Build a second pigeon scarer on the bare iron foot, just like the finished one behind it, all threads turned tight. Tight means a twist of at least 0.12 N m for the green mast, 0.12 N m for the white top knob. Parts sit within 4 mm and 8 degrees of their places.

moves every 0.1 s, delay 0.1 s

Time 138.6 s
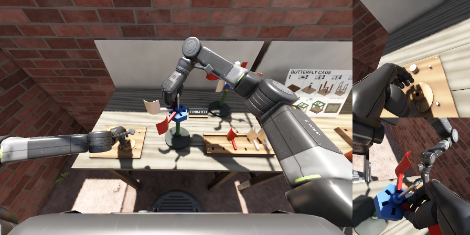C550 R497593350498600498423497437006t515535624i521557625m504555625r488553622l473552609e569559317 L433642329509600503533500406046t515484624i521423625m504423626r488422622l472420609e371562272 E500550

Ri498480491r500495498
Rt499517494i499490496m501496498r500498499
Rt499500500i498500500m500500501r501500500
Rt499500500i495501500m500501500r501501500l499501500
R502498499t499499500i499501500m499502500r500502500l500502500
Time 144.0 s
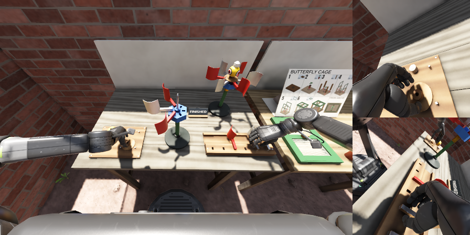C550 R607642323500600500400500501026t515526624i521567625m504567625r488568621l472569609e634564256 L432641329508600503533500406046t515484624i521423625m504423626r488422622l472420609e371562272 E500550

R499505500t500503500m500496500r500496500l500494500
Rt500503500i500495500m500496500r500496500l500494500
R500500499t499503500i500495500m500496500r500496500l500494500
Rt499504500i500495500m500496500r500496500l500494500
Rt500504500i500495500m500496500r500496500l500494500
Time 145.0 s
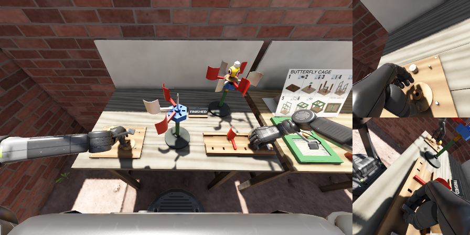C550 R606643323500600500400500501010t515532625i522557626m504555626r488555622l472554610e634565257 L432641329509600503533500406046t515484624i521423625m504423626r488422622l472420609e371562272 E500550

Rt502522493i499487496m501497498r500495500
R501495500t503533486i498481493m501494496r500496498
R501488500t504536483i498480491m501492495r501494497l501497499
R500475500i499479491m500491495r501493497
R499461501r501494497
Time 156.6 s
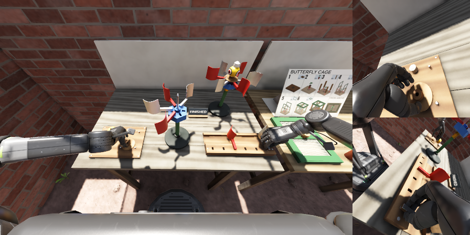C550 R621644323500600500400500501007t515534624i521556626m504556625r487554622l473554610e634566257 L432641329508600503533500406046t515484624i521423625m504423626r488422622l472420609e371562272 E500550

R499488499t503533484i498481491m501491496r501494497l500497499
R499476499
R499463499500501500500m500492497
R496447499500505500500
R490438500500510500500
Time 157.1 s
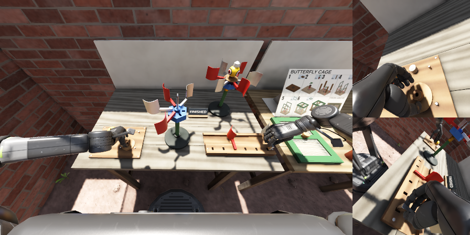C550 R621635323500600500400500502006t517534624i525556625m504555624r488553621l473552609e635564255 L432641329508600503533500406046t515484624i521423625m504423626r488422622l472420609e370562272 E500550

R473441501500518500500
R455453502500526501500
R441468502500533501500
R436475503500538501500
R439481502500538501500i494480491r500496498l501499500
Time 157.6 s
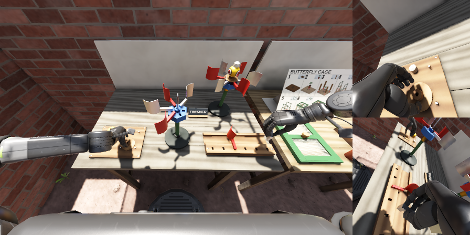C550 R604613324500600500408500538006t517534624i525556625m504554625r488553621l473552609e637554244 L432641329508600503533500406046t515484624i521423625m504423626r488422622l472420609e370562272 E500550

R444483502500535501500
R448485502500533501500
R449485503501531501500t501533484l499499500
R450485503501531501500
R450485503500532500500
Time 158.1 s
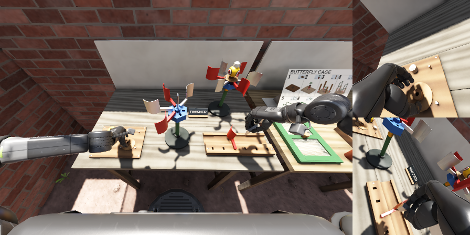C550 R579605325500600500440500580006t517535624i522557626m504555625r487552621l474551609e638552241 L432641329508600503533500406046t515484624i521423625m504423626r488422622l472420609e371562272 E500550

R448484503500534500500e491521553
R444483504501536500500e481525574
R441481505501539500500e466518595
R437480505501541501500e445503610
R435479504501542500500e425479613
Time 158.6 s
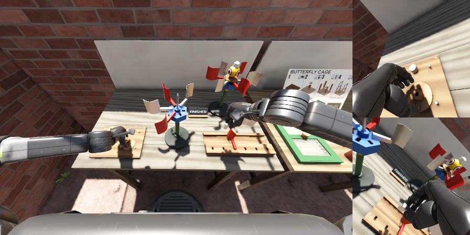C550 R553598326500600501492499600006t517535624i522557626m504555625r487552621l473551609e631561268 L432641329508600503533500406046t515484624i521423625m504423626r488422622l472420609e371562272 E500550

R433479503501542499500t500533484r501496498l501500499e409459603 Le500500500
R433479503500543499500e397442583
R432479503500544499500e391429559
R435480504500543499500e395432535
R437482506501539499500l498501500e403442517
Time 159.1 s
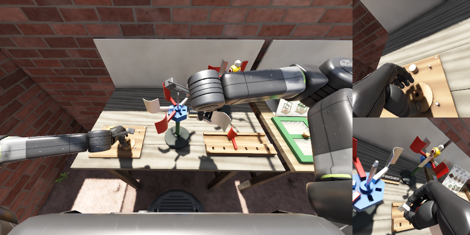C550 R523588327501600501557498582006t516535624i522557626m504555625r487552621l474552608e591542310 L433640328509600503533500406046t515484624i521423625m504423626r488422622l472420609e371562271 E500550

R451490510500529500500e426460505
R470498513500516500500e455473498
R489502512e481486497
Re493494498
hold
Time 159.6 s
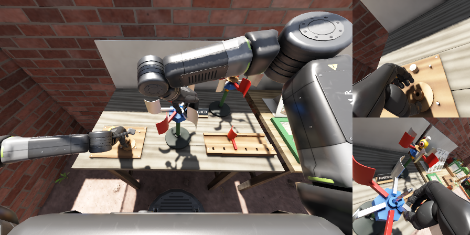C550 R506586332503600501581497559006t516535624i522557626m504555625r487553621l473553608e562524313 L433642329509600503533500406046t515484624i521423625m504423626r488422622l472420609e372562272 E500550

Rt499532485
hold
hold
hold
R502499499
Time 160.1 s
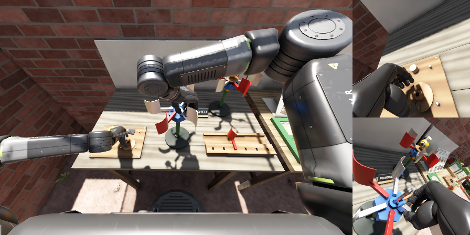C550 R506586333503600501580497559006t516535624i522557626m504555625r487553621l473553608e561524313 L433641329509600503533500406046t515484624i521423625m504423626r488422622l472420609e372562272 E500550

R503499499
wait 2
R501499498
hold
R501499498500501501500
R502499498500502502500e501497499
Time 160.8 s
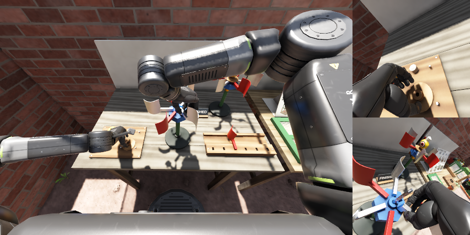C550 R506586332503600501580497559006t516535624i522557626m504555625r487553621l473553608e561524313 L433641329509600503533500406046t515484624i521423625m504423626r488422622l472420609e372562272 E500550

R502500498500504503500t499532484i497478489l501500500e501494498
R502502498e500491497
R502504498e498492497
R501505498e497493497
R501504499e496493497
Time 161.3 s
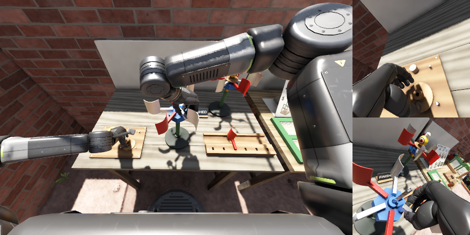C550 R507588332500600501583500556006t515534624i523556625m504555625r487553621l473553609e561521312 L433642329509600503533500406046t515484624i521423625m504423626r488422622l472420609e371562272 E500550

R501504499e496493497
R501504499e497495498
R501506499e497498499
R501506500e498500500
R501505500
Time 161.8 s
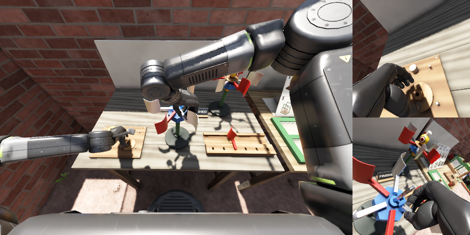C550 R507590332500600501583500556006t515534624i523555625m504555625r487553621l474553609e560519311 L433641329509600503533500406046t515484624i521423625m504423626r488422622l472420609e371562272 E500550

R500505499
R500505499
R501505499
hold
hold
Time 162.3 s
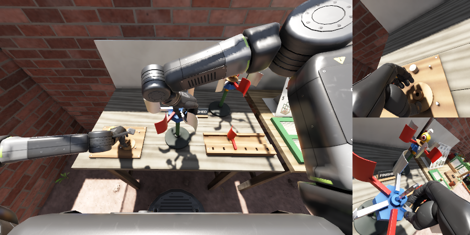C550 R507592332500600501583500556006t515534624i523556625m504555625r487553621l474553609e559520312 L433641329509600503533500406046t515484624i521423625m504423626r488422622l472420609e371562272 E500550

hold
Rt499524491i497484493m501495498r501496499
R501499499t499507498i499495498m500499499r500499500
R500498499t500499500i500501500m500501500r500501500l500501500
Rt500499500i500501500m500501500r500502500l500502500
R501497499t500499500i500502500m500502500r500502499l500503500
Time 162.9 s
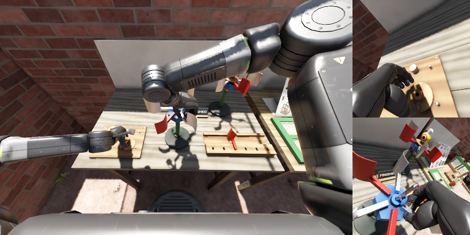C550 R506592332500600501583500556009t516532624i523557626m504556625r487554622l474553609e560520312 L433641329509600503533500406046t515484624i521423625m504423626r488422622l472420609e371562272 E500550

R501495499t499498500i500502500m500503500r500503500l500503500
R502487499t499495499i500506499m500507500r500508500l500507500
R501479499t499490499i499512499m500512500r500509500l499512501
R502466499t500492500i498511500m500512500r500513500l499511501e501474487
R503458499500497500500r500510500l499510500e504466482
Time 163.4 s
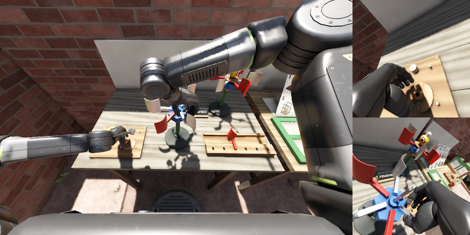C550 R506587332500600501583500556026t515525624i523567625m504566625r487563621l473564609e560518311 L433641329509600503533500406046t515484624i521423625m504423626r488422622l472420609e371562272 E500550

R512456498500483501500l499508500e525468479
R522464497500466501500e550482481
R533480497500454500500e570496481
R536494497500450500500e577512482
R536503497500449500500e580527480
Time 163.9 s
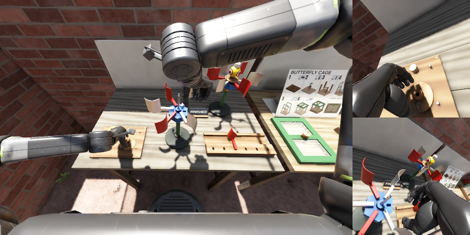C550 R515572332499600500552500586034t515522624i521571625m504571625r487572621l472574609e576507302 L433641329509600503533500406046t515484624i521423625m504423626r488422622l472420609e372562272 E500550

R534505496500449500500
R533505496500449499500
R533504496500449499500
R533504497500451500500
R534505497500452500500
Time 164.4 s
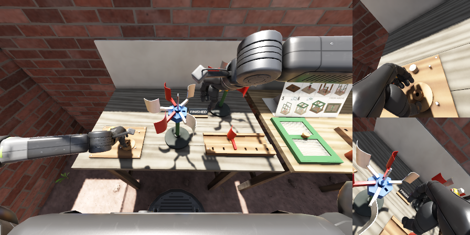C550 R530574330500600500472500596034t515522624i521571625m504571625r487572621l472574609e611523290 L432641329509600503533500406046t515484624i521423625m504423626r488422622l472420609e371562272 E500550

R537508497500455500500
R542511496500457500500
R545515496500459500500
R545520495500459500500
R542526494501458500500
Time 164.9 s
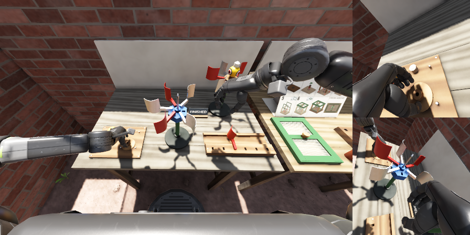C550 R548579329500600499417500556034t515522624i521571625m504571625r487572621l472574609e629540271 L432641329509600503533500406046t515484624i521423625m504423626r488422622l472420609e371562272 E500550

R540536493501458500500
R539545492501460500500
R538553492500472499500
R538557491500485499500
R535559491
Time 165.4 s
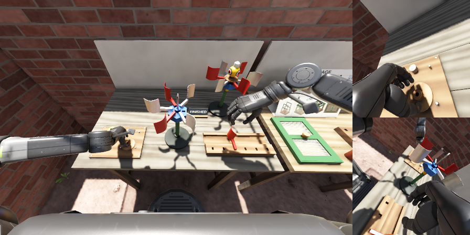C550 R567599326500600500400500503034t515522624i521571625m504571625r487572621l472574609e633549265 L432641329509600503533500406046t515484624i521423625m504423626r488422622l472420609e371562272 E500550

R531559492
R522559494
R514558496
R506551498
R502542499500500500500
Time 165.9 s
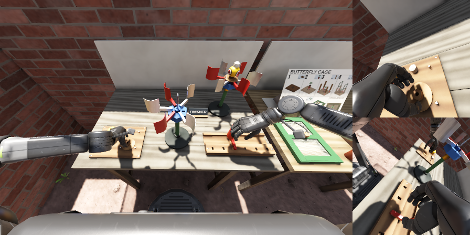C550 R578627323500600500400500501034t515522624i521571625m504571625r487572621l472574609e634556260 L432641329508600503533500406046t515484624i521423625m504423626r488422622l472420609e371562272 E500550

R500530500
R499521500
R499512500
hold
hold
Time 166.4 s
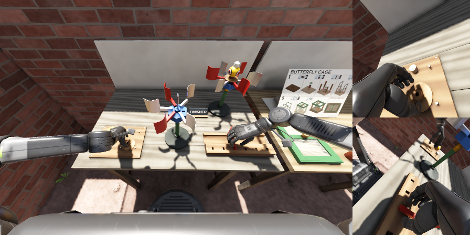C550 R578639323500600500400500501034t515522624i521571625m504571625r487572621l472574609e633560263 L432641329508600503533500406046t515484624i521423625m504423626r488422622l472420609e371562272 E500550

hold
hold
hold
R499498500
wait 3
R499504500t500504500i500496500m500496500r500496500l500496500
R498508500500501500500t500505500i500495500l500495500
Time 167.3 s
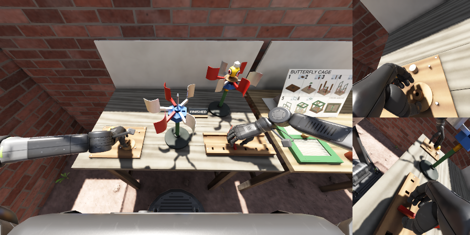C550 R578639323500600500400500501034t515522624i521571625m504571625r487572621l472574609e633560263 L432641329508600503533500406046t515484624i521423625m504423626r488422622l472420609e371562272 E500550

R498511499t500505500i500495500m500496500r500496500l500495500
R499511499t500504500i500495500m500496500r500496500l500495500
R500508499t500504500i500495500m500496500r500496500l500495500
R500505500i500495500m500496500r500496500l500494500
R499502500t500504500i500495500m500496500r500496500l500494500
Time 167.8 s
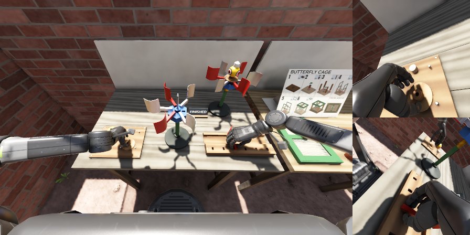C550 R578643323500600500400500501019t515529624i521563625m504564625r487565621l472566609e632562264 L432641329508600503533500406046t515484624i521423625m504423626r488422622l472420609e371562272 E500550

Ri500495500m500496500r500496500l500494500
Rt500504500i500494500m500496500r500496500l500494500
Rt500504500i500494500m500496500r500496500l500494500
Rt500502500i499493499m500496500r500496500l500494500
Rt500499500i499499499m500495500r500496500
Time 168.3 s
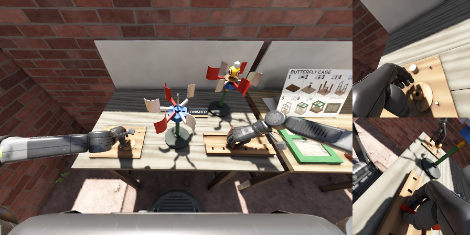C550 R577643323500600500400500502010t515532625i522557626m504558625r487558621l472556610e632562265 L432641329509600503533500406046t515484624i521423625m504423626r488422622l472420609e371562272 E500550

Rm500495500r500496500
Rm500495500r500495500
Rt501514496i500491497m500498498r500494500l500498500
R501499500t502527490i499484494m500496497
R501495500t504536483i499479491m501493495r501495498
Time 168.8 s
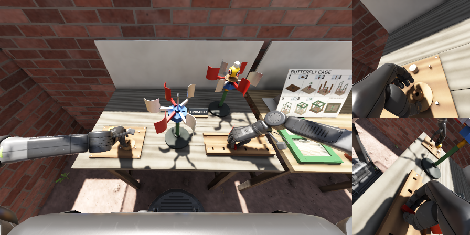C550 R577644323500600500400500501008t516533624i521556625m504555625r487553622l472552610e632562265 L432641329509600503533500406046t515484624i521423625m504423626r488422622l472420609e371562272 E500550

R501488500m501492496r501493497e502493497
R500476500t504534484i500479491l501498499e503489495
R500462501501501501500m500491496
R498446501501504501500r502493497
R494435502501507500500t503533484i501478490m500492496
